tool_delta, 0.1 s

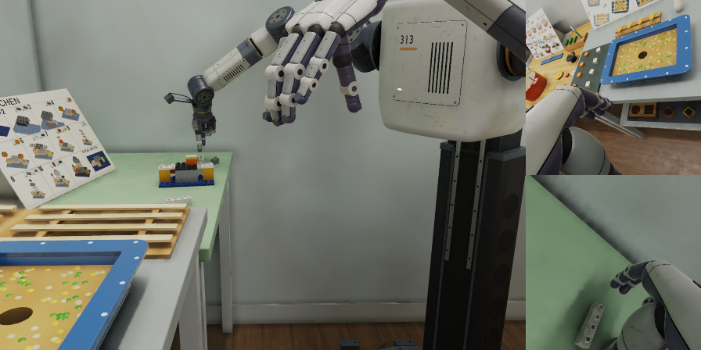R -218 325 1587, 0 100 -1, -8 1 100, 86, tips 15 -4 124, 23 97 125, 6 97 125, -10 40 66, -22 39 60. L 58 65 523, 0 100 0, 82 0 58, 96, tips 15 12 123, 21 -106 124, 4 -106 125, -13 -107 122, -28 -104 102. Base. Camera 1150, 0 26 96, 100 1 0

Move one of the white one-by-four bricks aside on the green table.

R500502519500500500500t500500500m500500500l500500500 L500500500 B500500500
